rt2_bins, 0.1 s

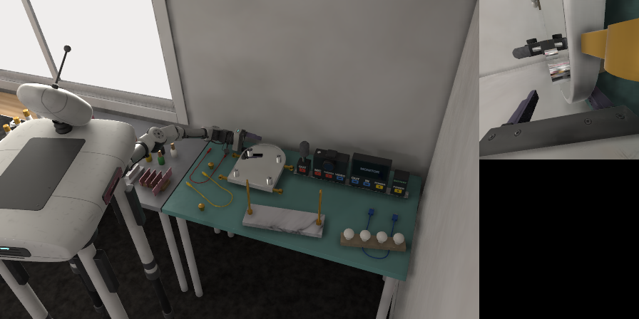R 804 -511 68, -15 -97 -18, 2 18 -98, 85. Base. Camera -825 -754 1415, 74 15 -66, 14 -99 -8

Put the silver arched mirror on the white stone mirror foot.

0 128 128 128 128 128 128 135 128 128 128
